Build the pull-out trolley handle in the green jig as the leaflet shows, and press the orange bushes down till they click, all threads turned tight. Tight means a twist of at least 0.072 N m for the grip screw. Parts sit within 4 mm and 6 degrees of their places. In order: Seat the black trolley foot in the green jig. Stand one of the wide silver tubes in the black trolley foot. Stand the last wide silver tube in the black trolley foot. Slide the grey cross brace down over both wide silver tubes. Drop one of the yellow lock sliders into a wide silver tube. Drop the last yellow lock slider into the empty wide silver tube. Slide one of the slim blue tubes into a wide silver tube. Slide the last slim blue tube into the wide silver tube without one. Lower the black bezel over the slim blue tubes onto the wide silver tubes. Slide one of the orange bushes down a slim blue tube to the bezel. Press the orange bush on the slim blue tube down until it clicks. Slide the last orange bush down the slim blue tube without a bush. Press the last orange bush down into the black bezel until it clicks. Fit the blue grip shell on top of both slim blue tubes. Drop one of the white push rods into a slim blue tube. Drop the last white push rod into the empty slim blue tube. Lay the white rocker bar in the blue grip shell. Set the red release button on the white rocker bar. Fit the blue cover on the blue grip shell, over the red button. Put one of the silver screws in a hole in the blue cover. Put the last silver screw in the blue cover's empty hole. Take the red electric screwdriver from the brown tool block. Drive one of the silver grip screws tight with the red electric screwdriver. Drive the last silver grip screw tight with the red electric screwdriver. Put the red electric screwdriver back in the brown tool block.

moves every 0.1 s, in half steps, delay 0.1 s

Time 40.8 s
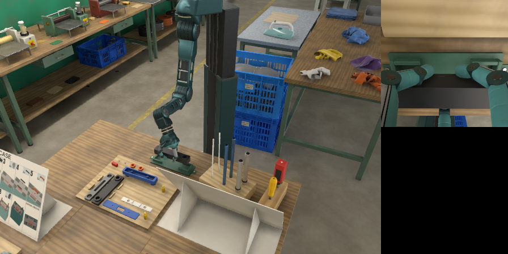C536 R467770563500600500446500584045t500473652i523514651m467519653e484717638

hold
R500502500492500503500
R498506498485500506500
R498512500481500506500
R498514500479500507500
R498514500483500506500
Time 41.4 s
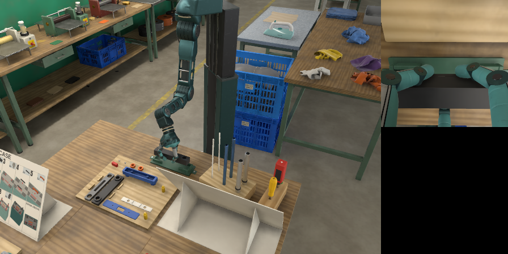C536 R466772562496599490446507584045t500473652i523513651m467519653e486718642

R498514500489500505500
R500514500
R500514500
R498508500
R496504500500500502500
